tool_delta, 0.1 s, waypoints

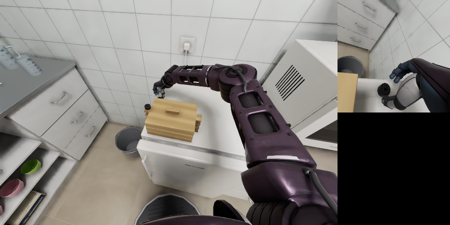R -52 473 524, 0 100 0, -66 0 75, 36, tips 13 15 104, 20 64 105, 5 64 105, -8 34 55, -18 33 50. Base. Camera 513, 0 77 64, 100 0 0

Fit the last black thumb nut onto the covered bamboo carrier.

R500500524499500500491t500504500i500496500m500495500r500500500l500500500 B500500500
